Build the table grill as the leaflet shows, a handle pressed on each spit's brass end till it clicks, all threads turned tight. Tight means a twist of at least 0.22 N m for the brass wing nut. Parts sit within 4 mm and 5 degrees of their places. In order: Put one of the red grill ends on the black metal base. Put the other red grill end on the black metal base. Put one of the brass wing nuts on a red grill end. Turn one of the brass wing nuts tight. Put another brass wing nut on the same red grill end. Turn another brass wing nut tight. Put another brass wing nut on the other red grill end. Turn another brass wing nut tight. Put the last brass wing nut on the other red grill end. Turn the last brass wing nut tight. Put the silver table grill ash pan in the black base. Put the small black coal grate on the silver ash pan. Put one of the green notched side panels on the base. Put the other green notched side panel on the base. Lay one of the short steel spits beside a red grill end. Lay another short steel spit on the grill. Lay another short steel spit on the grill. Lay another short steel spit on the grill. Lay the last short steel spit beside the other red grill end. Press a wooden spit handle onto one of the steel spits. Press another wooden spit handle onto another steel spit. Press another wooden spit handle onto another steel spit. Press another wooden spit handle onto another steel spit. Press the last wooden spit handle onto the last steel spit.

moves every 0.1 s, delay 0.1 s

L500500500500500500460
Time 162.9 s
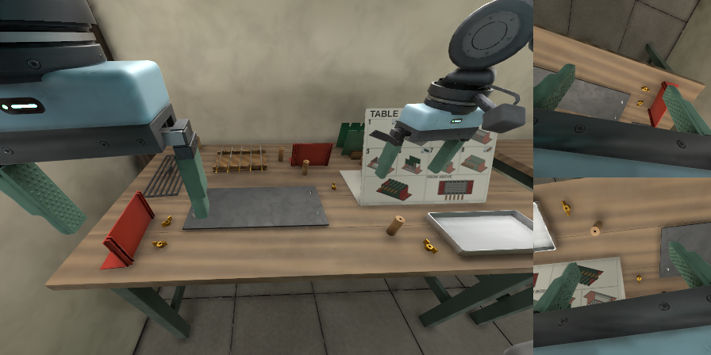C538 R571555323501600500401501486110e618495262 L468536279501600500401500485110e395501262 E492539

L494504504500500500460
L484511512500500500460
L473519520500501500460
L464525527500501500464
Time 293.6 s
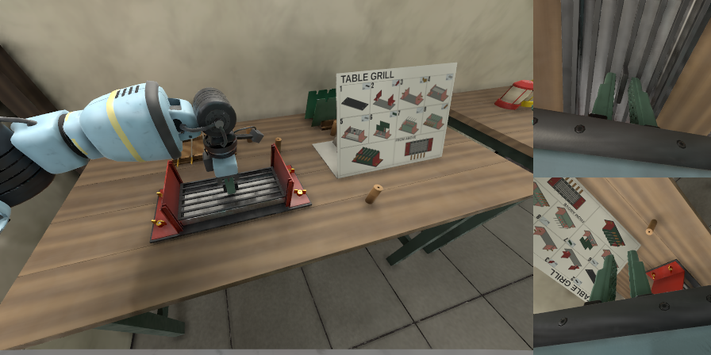C546 R593530309500588547466544417016e640525239 L476594329501600499526499403018e406539294 E500547

hold
hold
L500487500
L500475500
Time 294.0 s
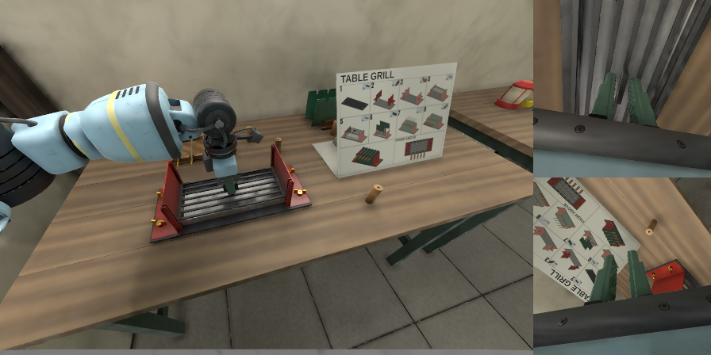C546 R593530309500588547466544417016e640525239 L476592329501600499526499403018e406538294 E500547

L500472500
L500477500
L500486500
hold
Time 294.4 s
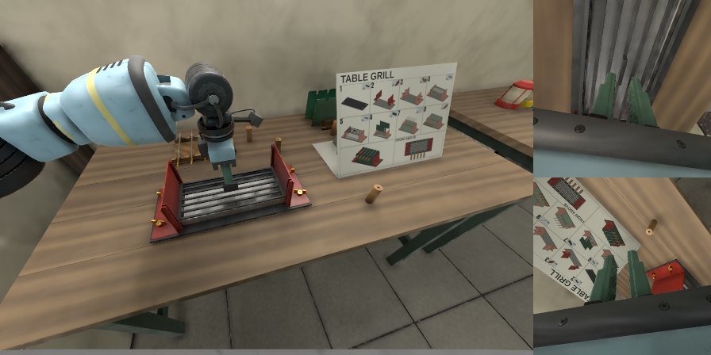C546 R593530309500588547466544417016e640525239 L476582329501600499526499403018e407534294 E500547

hold
hold
R500498500 L500498500
R500493500e499499505 L500493501e500496499
R500485499e499496508 L500485501e501492499
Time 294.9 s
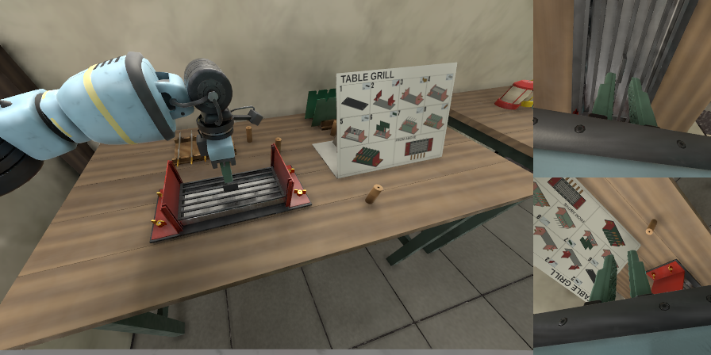C546 R593529309500588547466544417016e640526240 L476582329501600499526499403018e407534294 E500547

R500479499e498490508 L500479500e501488498
R500474499501500500500e497488510 L500475500501500500500e502486498
R500474499e497486508 L500474500e502483497
R500476500e498482504 L500476500e502480497
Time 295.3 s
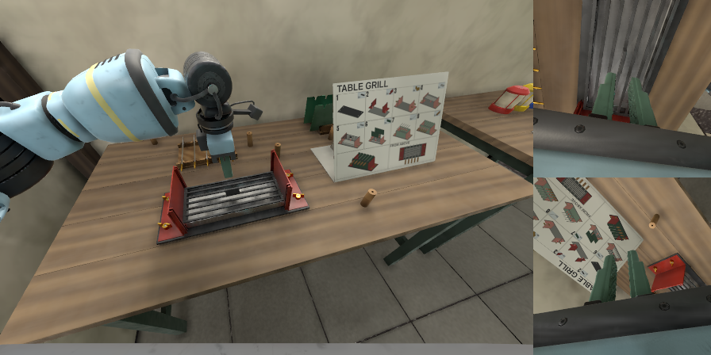C546 R593528311499588548466545418016e639530246 L476580332501600500526500403018e407536295 E500547

R500478500e498482503 L500478500e502481497
R500481500e498484502 L500480500e502483497
R500482500e498486502 L500482500e502484497
R500483500e498487501 L500484500e502484496
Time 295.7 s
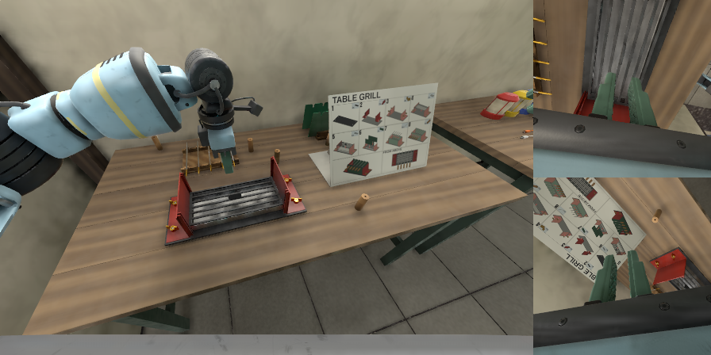C546 R593527314499588548466545417016e638531251 L476580335501600500526500403018e408537297 E500547

R500481499e498484500 L500481500501500500500e502481495
R500479499501500499500e498481499 L500478500e502479494
R500480500e498482498 L500480499e503479494
R500481500500500500500e497483499 L500482500e504480493
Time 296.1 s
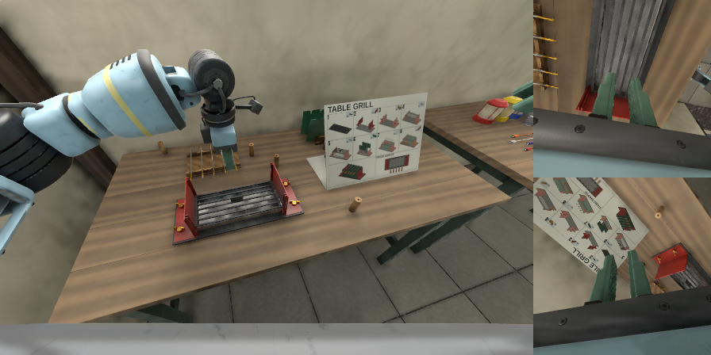C546 R593529319500587549466546418016e637534256 L476581340501600501526501403018e409539300 E500547

R500482501e497483499 L500483500e505480492
R500486502499500500500e497484497 L500486500499500500500e506481491
R500494502e497490497 L500494499498500500500e506487492
R500501503499500500500e497499501 L500502500e504497496
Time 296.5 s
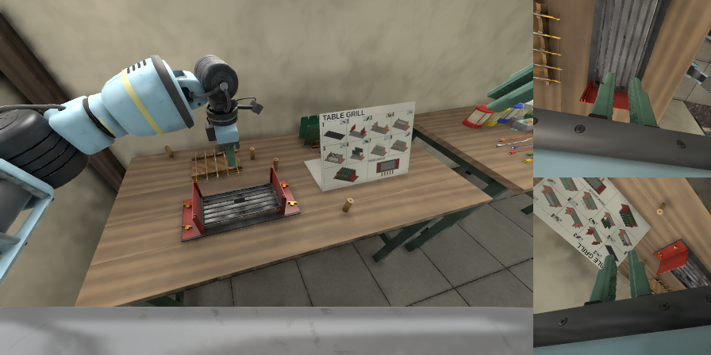C546 R593534327499588548466545417016e636539263 L476586348501600500526500403018e412542304 E500547

R500504502e497504505 L500506500499500500500
Re499502503
hold
hold
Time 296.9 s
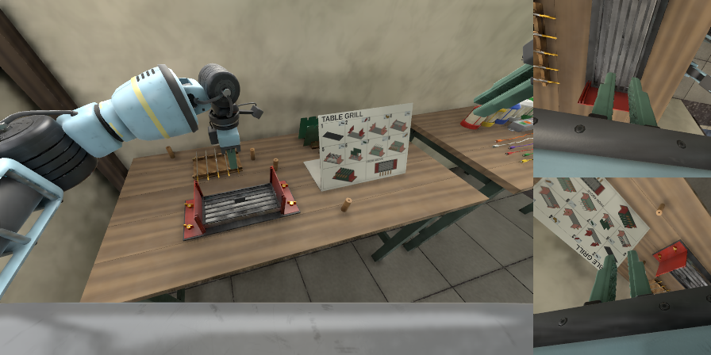C546 R593536328500588547466544417016e635540263 L476588348501600499526498403018e412544304 E500547

R500499499500500500500
B500498502
B501495506
R501499500 B501492510
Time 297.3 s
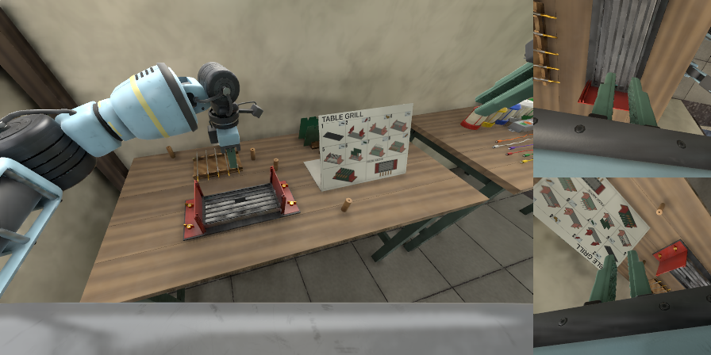C546 R593535328500588547466544417016e636540264 L476588348501600499526499403018e413543304 E500547

B502489514
B502485519
B503482523
B504479526
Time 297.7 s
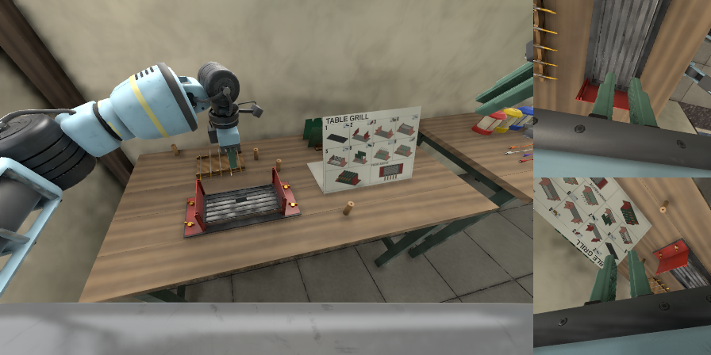C546 R593535328500588547466544417016e635540264 L476588348501600499526499403018e412543304 E500547

B505476530
B505474533
B505472536
B506470539
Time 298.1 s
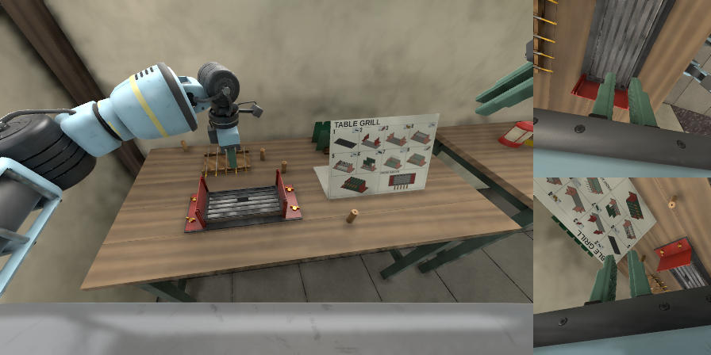C546 R593535328500588547466544417016e635540264 L476588348501600499526499403018e412543304 E500547

B506467542
B507465544
B507464545
B507463547
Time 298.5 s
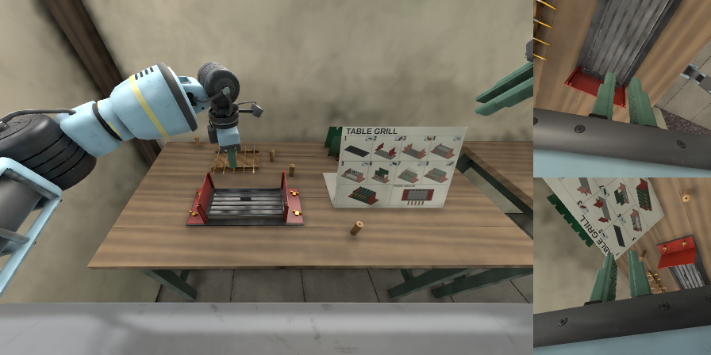C546 R593535328500588547466544417016e635540264 L476588348501600499526499403018e412543304 E500547

B508463548
B508462549
B508461549
B508461549
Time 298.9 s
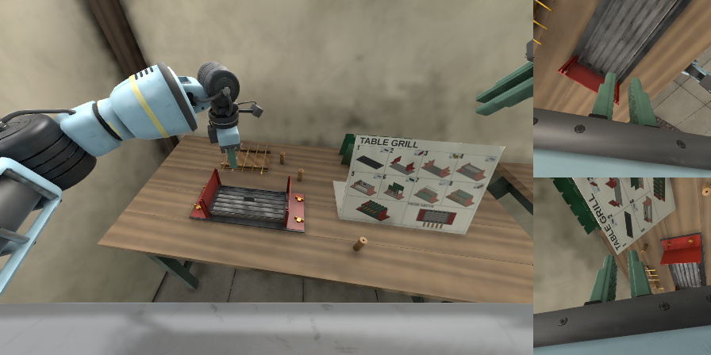C546 R593535328500588547466544417016e635540264 L476588348501600499526499403018e412543304 E500547

B508462549
B507462549
B507463547
B507464546
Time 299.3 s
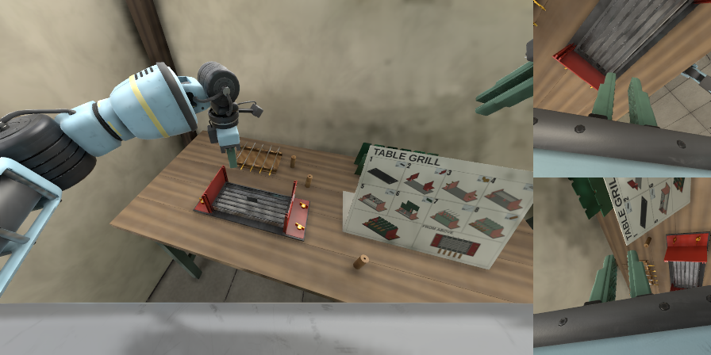C546 R593535328500588547466544417016e635540264 L476588348501600499526499403018e412543304 E500547

B507465544
B507467542
B506469540
B505471537
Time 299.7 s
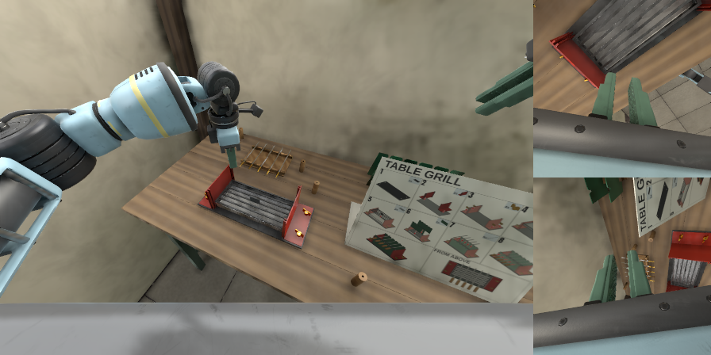C546 R593535328499588547466544417016e635540264 L476588348501600499526499403018e412543304 E500547

B505473534
B505476530
B504479527
B503482524
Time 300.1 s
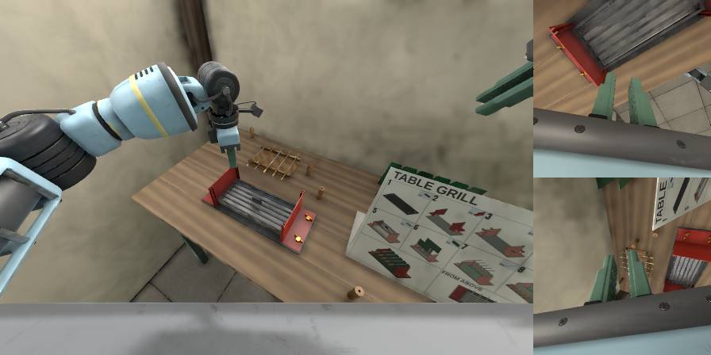C546 R593535328499588547466544417016e635540264 L476588348501600499526499403018e412543304 E500547

B503484520
B502487516
B501491511
B501495507
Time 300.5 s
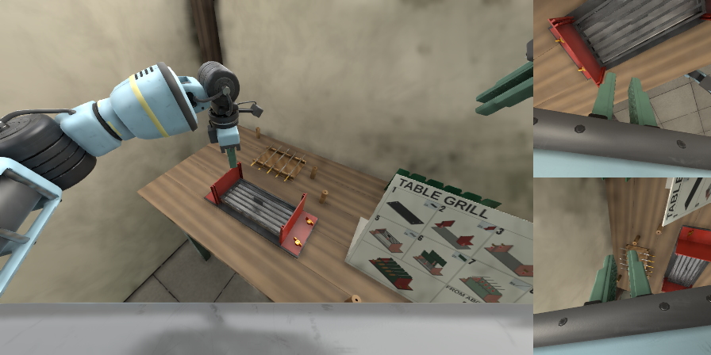C546 R593535328499588547466544417016e635540264 L476588348501600499526499403018e412543304 E500547

hold
hold
hold
hold
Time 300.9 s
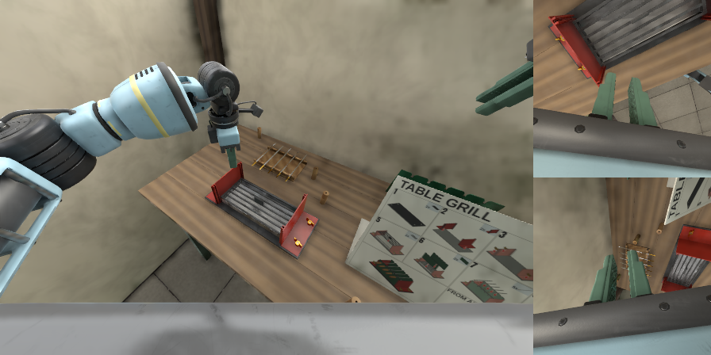C546 R593535328500588547466544417016e635540264 L476588348501600499526499403018e412543304 E500547

hold
R508513500497501500515e505499490 L488497496502499499500
R516527500495503500500e510502480 L474493492505497499500
R524539500493505500500 L459490488508495499500
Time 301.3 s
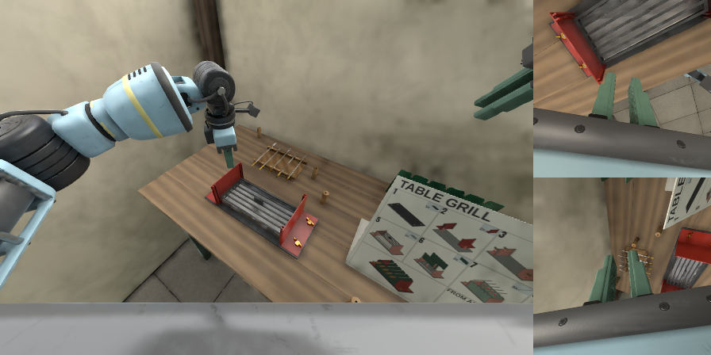C546 R596539328500590544465542416024e636540262 L472587347502600501527501404018e410543303 E500547

R529548499490506501500 L451487484510495498500
R532554500489506501500 L445487483511494498500
R533555500489506501500 L444486483511494498500
R534555500489507501500 L444485483510494499500
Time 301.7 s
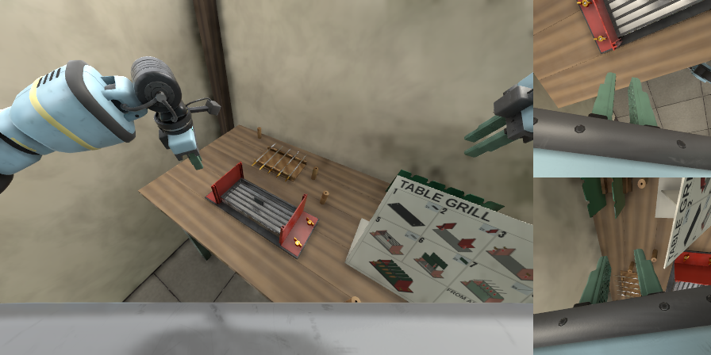C546 R610564328502596529456527414031e641546250 L448581340504598520536517408018e381542287 E500547

R533555500489507501500 L444485482510494499500
R533554500489506501500 L444485482511494500500
R533554500490506502500 L444486483511494500500
R531552500490506502500 L446486484510495500500
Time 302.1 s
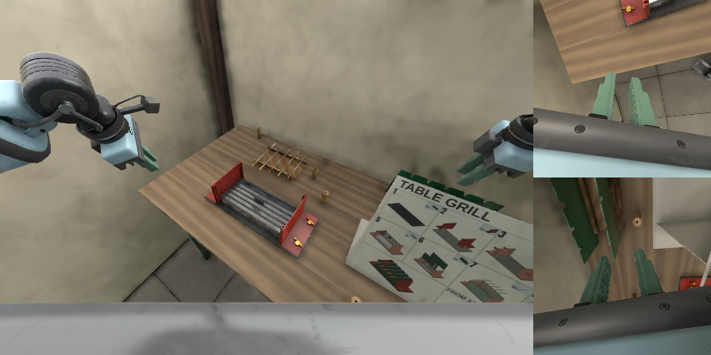C546 R625588328502599512448512416031e642550247 L423574332503593536545531416018e363542265 E500547

R529548500490506502500 L450487485509495500500
R522537501493505501500 L461490488507496500500
R515525500496503501500e498504506 L474493492505497500500
R508513500498501500500e499500503 L487496496
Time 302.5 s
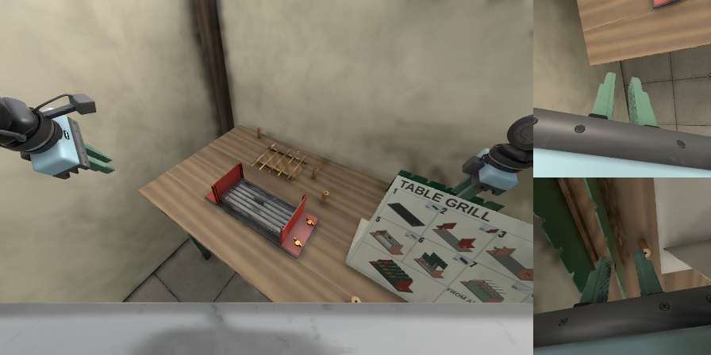C546 R634605328500600501442500419031e641553250 L406570327501588547549540423018e355542247 E500547

Re500499501
hold
hold
R500499500
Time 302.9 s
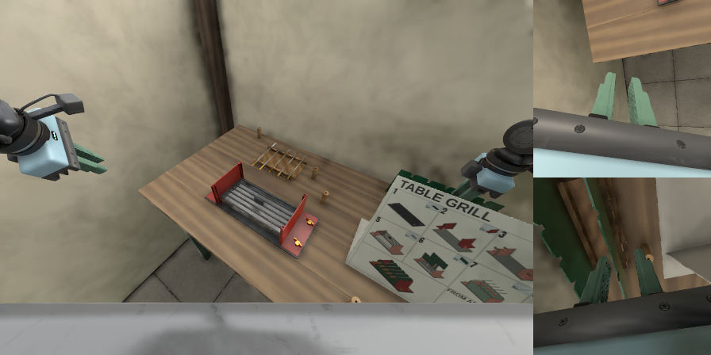C546 R635605328500600500442500419031e641553250 L405569327500588547550540423018e355542245 E500547

R500500500
hold
Re500495501
Re501490501
hold
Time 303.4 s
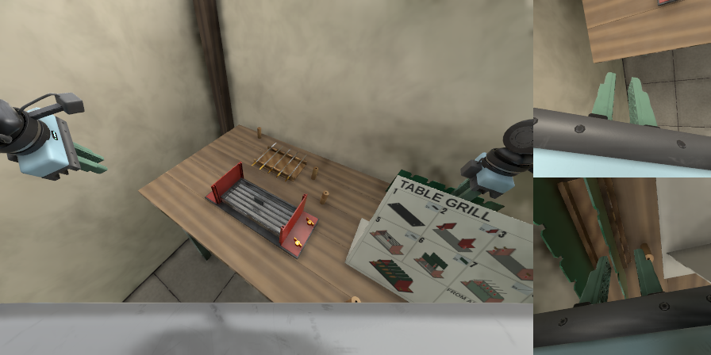C546 R635605328500600500442500419031e641551250 L405569327500588547550541423018e355542246 E500547

Re501492500
hold
R500500500500501501500e500491500
Re500490501
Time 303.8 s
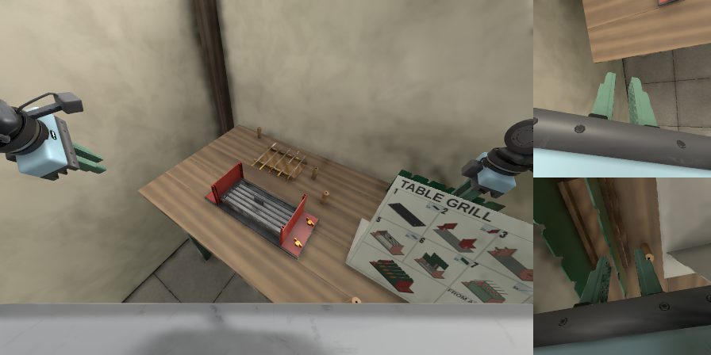C546 R635605328500600500442500419031e641548250 L405569327500588547550540423018e355542245 E500547

R500500500500500500500
R500502499e500493501
Re500492500
hold
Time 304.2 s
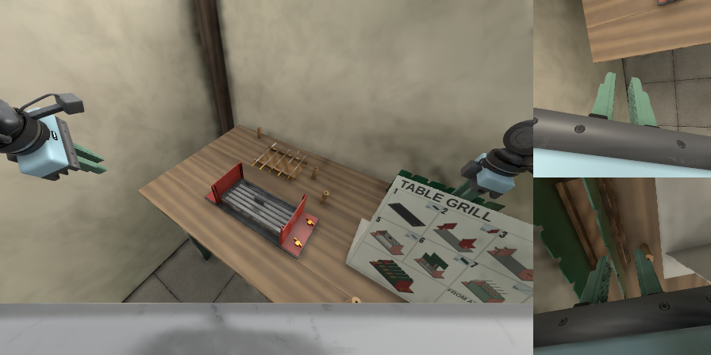C546 R635605328500600500441500419031e641544250 L405569327500588547550541423018e355542246 E500547

hold
hold
hold
R507509508500499500495
R513519515500498500500
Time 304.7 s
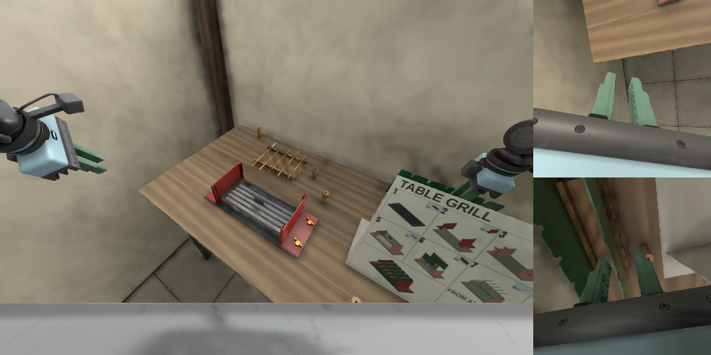C546 R635605328500600500442500419031e641544252 L405569327500588547550541423018e355542246 E500547

R511526512
R506528507500499500500
R502526502
R501523500 L499500499
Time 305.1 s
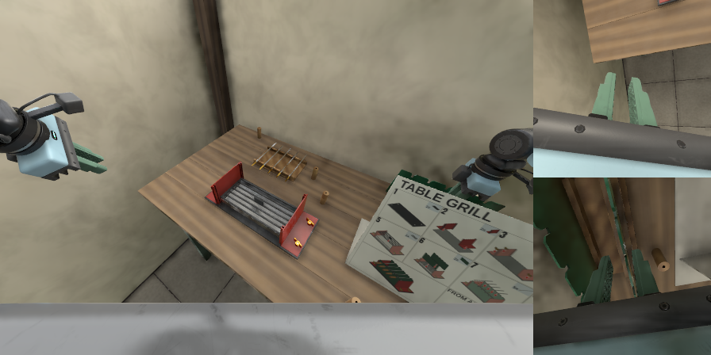C546 R639617332500600499443499417026e639548256 L405569327500588547550540423018e355542245 E500547

R501514500
hold
hold
R499499500500500500474
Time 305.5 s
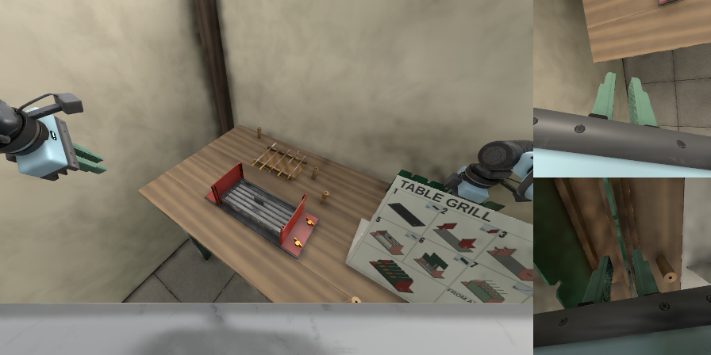C546 R639622332500600500444500417026e638549257 L405569327500588547550541423018e355542245 E500547

hold
hold
R500500500
hold
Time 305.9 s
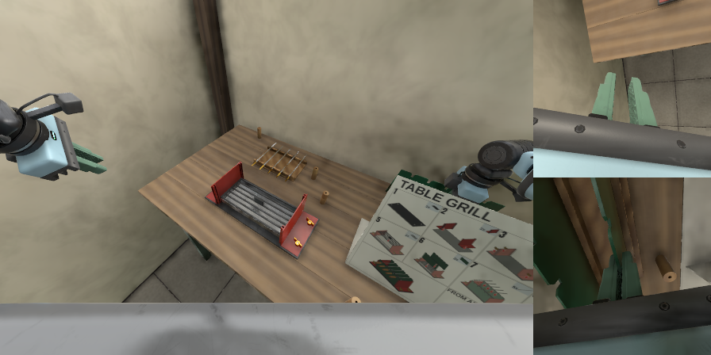C546 R639622332500600499443499418003e638549257 L405569327500588547550540423018e355542245 E500547

hold
R500487500
R500472501
R497459504e501487498
R492455508e498486505
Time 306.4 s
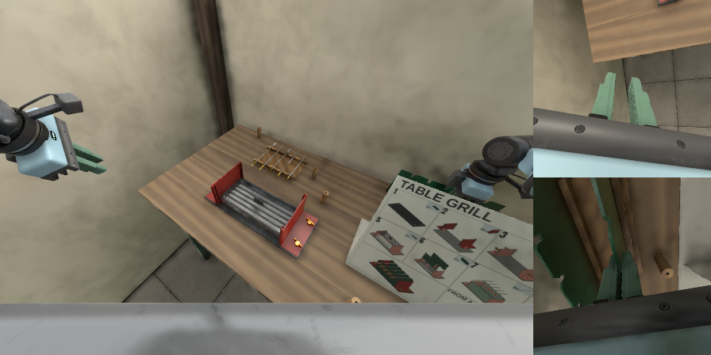C546 R639615332500600499443499418003e639546256 L405569327500588547550541423018e355542245 E500547

R480460522e491488519
R468468535e483490534
R462473542e477491541
R461471543e473489541
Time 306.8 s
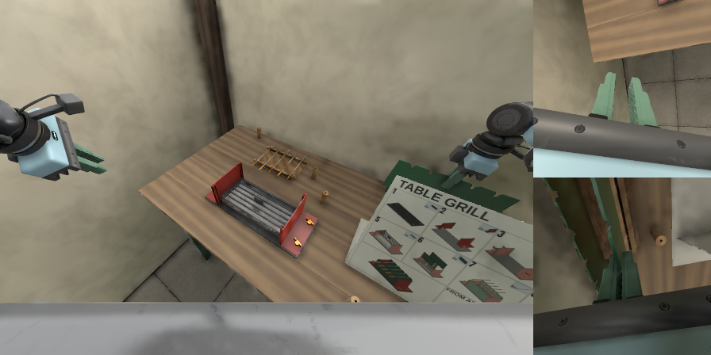C546 R629600344500600499443499418003e632542269 L405570327500588547550540423018e355542245 E500547

R460472540e469489540
R457473537e466489538
R451478530e468490532
R445484523e470492526
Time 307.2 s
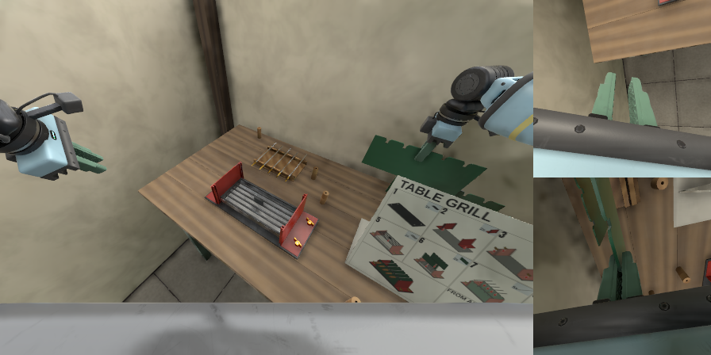C546 R611589360500600500443500418003e618537285 L405569327500588547550541423018e355542245 E500547

R441489514e475494520
R439493506e479495515
R438498500e481498514
R437497499e479497514
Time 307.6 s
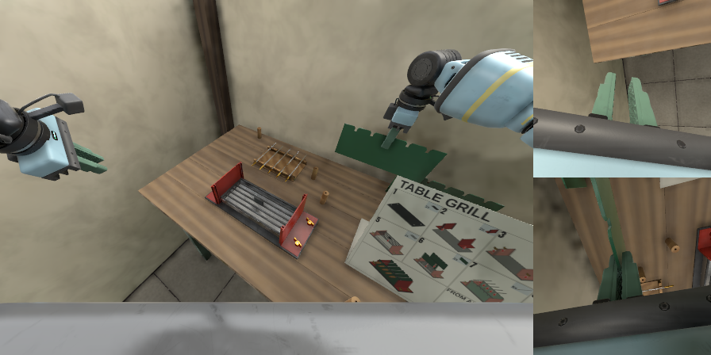C546 R586586366500600500443500418003e608536293 L405570327500588547550540423018e355542245 E500547

R438497499e474498517
R438497499e472497515
R438498495e471497515
R439499490499499500500e472497512
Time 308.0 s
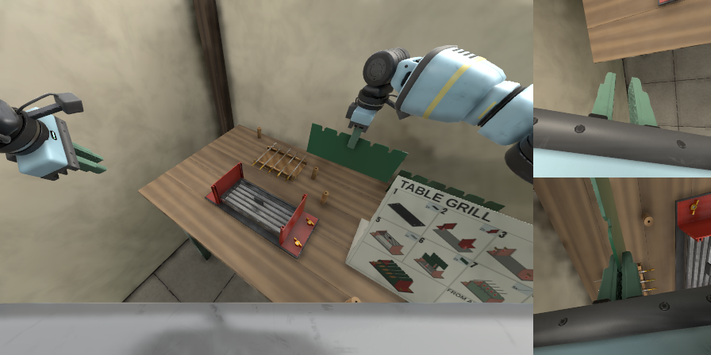C546 R558586365500600500443500418003e597535299 L405569327500588547550541423018e355542245 E500547

R441499485e474498510
R442500480e476499509
R442502475e477499508
R444502473e476499507
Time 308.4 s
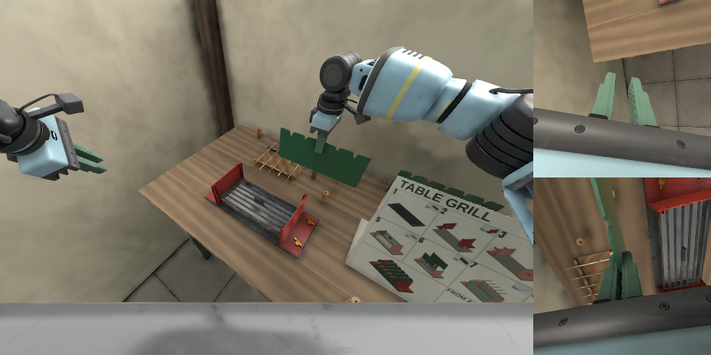C546 R532587358500600500443500418003e586534303 L405569327500588547550540423018e355542245 E500547

R446501472e474498506
R445502471e470499506
R445503471e467500506
R445501472e464499505
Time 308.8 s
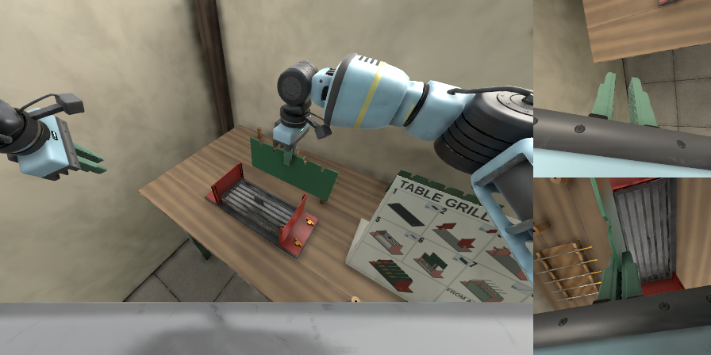C546 R508589346500600500443500418003e573535306 L405570327500588547550540423018e355542245 E500547

R447501473e462499503
R452500475e462500502
R463500480e470500500
R475500487499500500500e480500499
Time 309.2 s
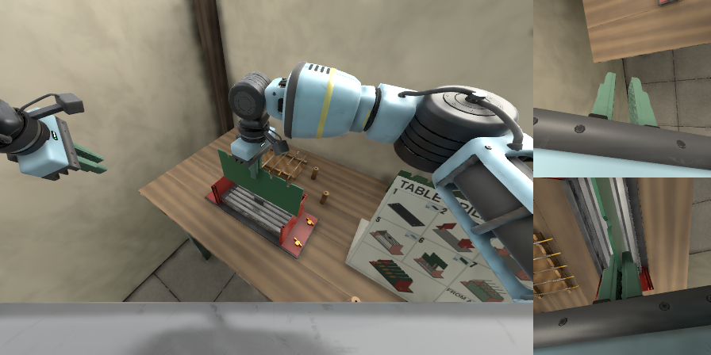C546 R487590334500600500444500417003e558535307 L405570327500588547550540423018e355542245 E500547

R488498494e489498499
hold
hold
hold
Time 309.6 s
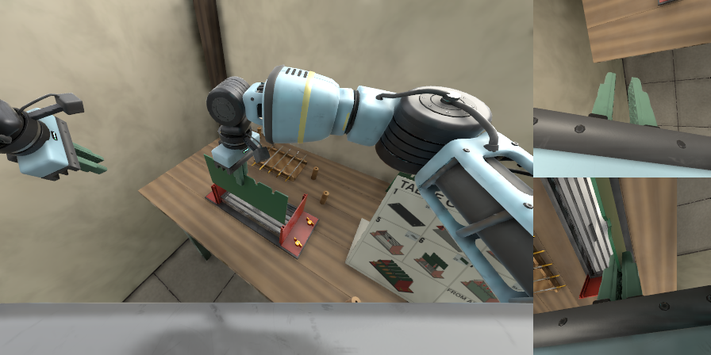C546 R482591332500600499443499418003e555535306 L405569327500588547550540423018e355542245 E500547

R500500500499500498500
R500502501498499496500
R500504501498499496500
R500506501499500498500
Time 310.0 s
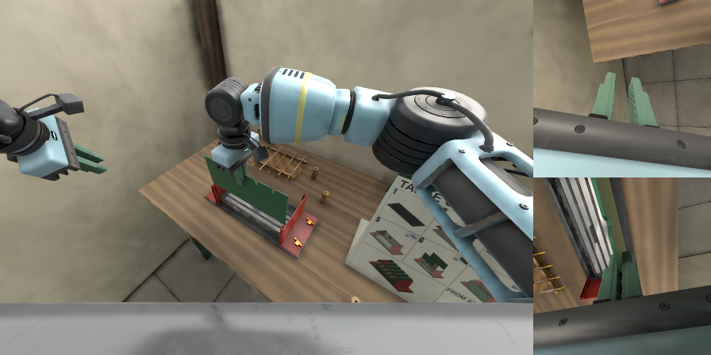C546 R482592332504600497444500417003e552535306 L405569327500588547550540423018e355542245 E500547

R500506500
R500505500
R497502501
R495501503
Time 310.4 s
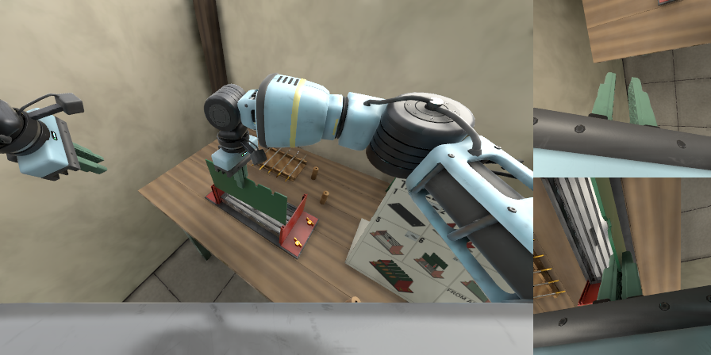C546 R482595333505600497444500417003e551537306 L405569327500588547550540423018e355542245 E500547

R497504501502500502500
R502507498503500504500
R505506497502500504500
R504502498501500502500
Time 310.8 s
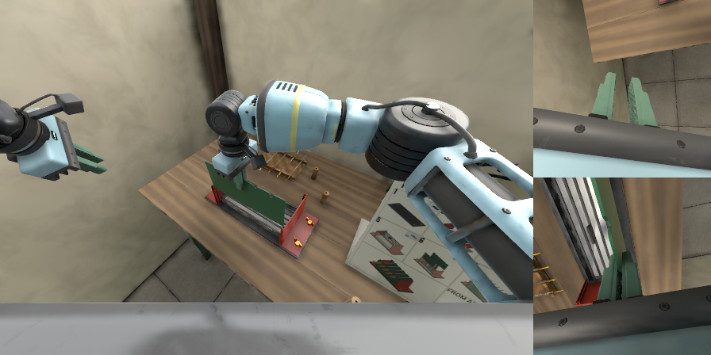C546 R481598333501600499444500417003e555539307 L405569327500588547550540423018e355542245 E500547

R502500500 L500500500
hold
R501498500
hold
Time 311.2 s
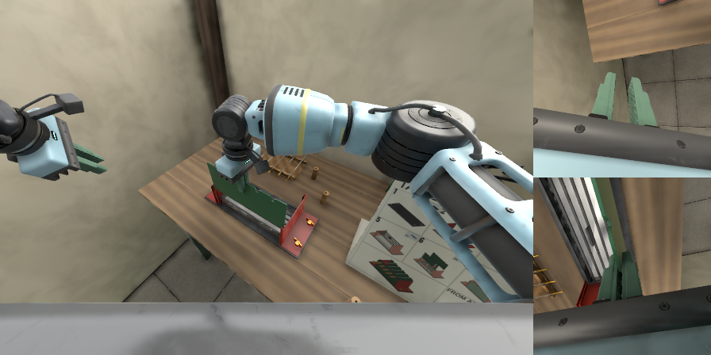C546 R482599332500600499444499417003e556540307 L405569327500588547550540423018e355542245 E500547

R501499500
R501508500
R500518500
R500528500e498512500
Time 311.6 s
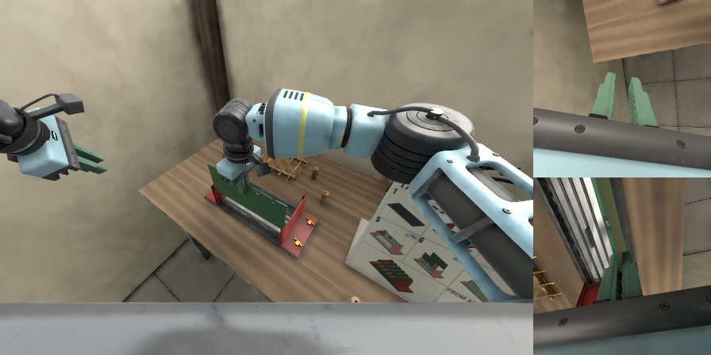C546 R482603332499600500444499417003e556542307 L405569327500588547550540423018e355542245 E500547

R501532500e497514500
R501530500e497515500
R501526501e497514500
R501519501e497510500
